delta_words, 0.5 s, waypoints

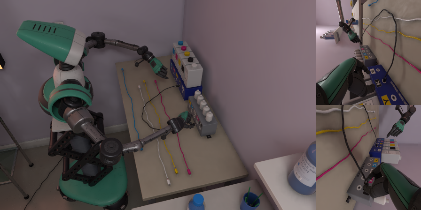R 180 1048 910, 72 67 17, -23 1 97, 3, tips 15 35 124, 15 60 126, 7 45 63, -10 42 56, -22 42 51. L 49 1000 1302, 74 66 12, -16 0 99, 20, tips 15 -22 125, 15 -72 126, 7 -43 74, -10 -41 66, -22 -39 59. Base. Camera 1138, 0 70 71, 100 1 0

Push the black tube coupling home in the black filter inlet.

R right 5 down 25 ccw 1 tipleft 1 close 2t501512496i502488496m500500500r500501500l501499500 L right 0 close 1t500500500i500500499m500500500r500500500l500500500 B500500500
